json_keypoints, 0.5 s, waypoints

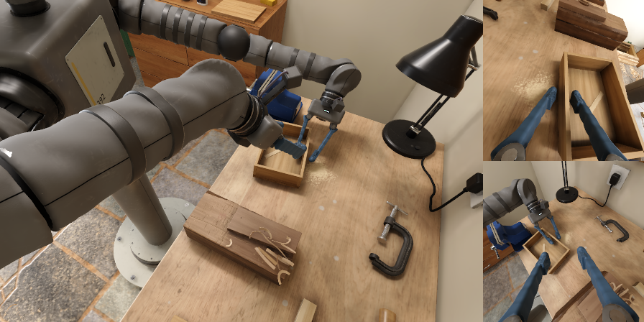R 539 -142 1133, 54 40 -74, 59 -81 0, 60. L 637 -5 917, -33 -64 -70, -93 35 12, 31. Camera 457 -511 1544, -2 59 -80, 100 7 3
{"right": {"points": [473.6, -189.1, 1222.3, 515.2, -109.2, 1133.5, 562.3, -173.8, 1133.4]}, "left": {"points": [677.2, 71.9, 1000.8, 613.7, 4.3, 920.5, 661.1, -13.4, 914.2]}}

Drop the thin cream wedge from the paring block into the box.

{"right": {"points": [473.8, -189.0, 1222.4, 515.2, -109.1, 1133.4, 562.3, -173.7, 1133.3]}, "left": {"points": [679.2, 77.9, 1017.0, 609.4, 12.7, 937.6, 669.4, -9.9, 929.6]}}
